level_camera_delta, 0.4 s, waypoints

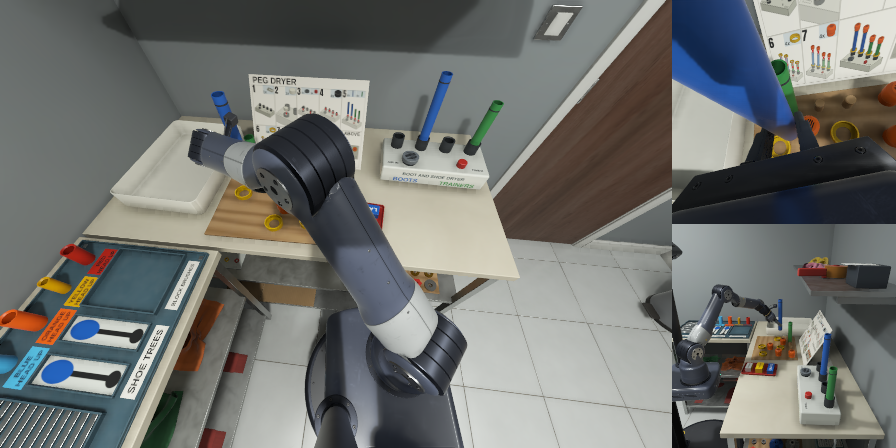R -285 482 570, -5 70 71, 100 0 7, 31. Base. Head 0 56. Camera 643, 0 83 56, 100 0 0

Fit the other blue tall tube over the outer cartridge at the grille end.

R644478510499504500495 B500500500
